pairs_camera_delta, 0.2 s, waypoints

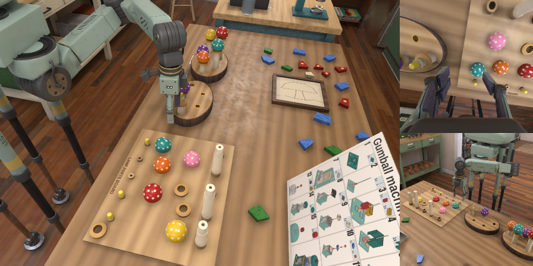R -89 -72 838, -5 70 71, -4 71 -70, 70. Base. Camera 689, 5 -70 -71

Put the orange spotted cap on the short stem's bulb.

position x=-11 y=+49 z=-22 rotation rx=-0.3 ry=+0.0 rz=+0.0 | base forward=+0 left=+0 turn_left=+0.0
